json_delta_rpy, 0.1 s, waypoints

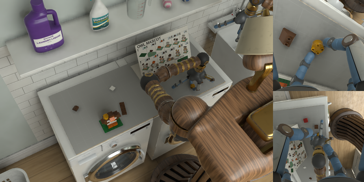R 474 -477 439, 0 0 -100, -62 79 0, 44, tips 0 -32 179, 143 0 160, 0 32 179, -145 0 158. L 497 -256 37, 0 1 -100, -96 29 0, 37, tips 0 28 178, 143 0 160, 0 -28 179, -146 0 157. Base. Camera -266 742 1674, 46 -32 -83, -50 -86 5

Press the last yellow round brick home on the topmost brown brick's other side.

{"right": {"position": {"x": 0.0, "y": -0.1, "z": -0.1}, "rotation": {"roll": -0.2, "pitch": -0.1, "yaw": 0.0}, "thumb": {"thumb_x": 0.0, "thumb_y": -0.1, "thumb_z": 0.0}, "index": {"index_x": 3.4, "index_y": 0.0, "index_z": -3.4}, "middle": {"middle_x": 0.0, "middle_y": 0.1, "middle_z": 0.0}, "ring": {"ring_x": -1.7, "ring_y": 0.0, "ring_z": -0.8}}, "left": {"position": {"x": -0.4, "y": 0.5, "z": -2.8}, "rotation": {"roll": -0.1, "pitch": -0.2, "yaw": 0.5}, "grip": 0.15, "thumb": {"thumb_x": 0.0, "thumb_y": -4.0, "thumb_z": 0.0}, "index": {"index_x": 2.6, "index_y": 0.0, "index_z": -2.0}, "middle": {"middle_x": 0.0, "middle_y": 5.0, "middle_z": 0.0}, "ring": {"ring_x": -0.7, "ring_y": 0.0, "ring_z": 0.0}}, "base": {"forward": 0.0, "left": -0.1, "turn_left": 0.0}}
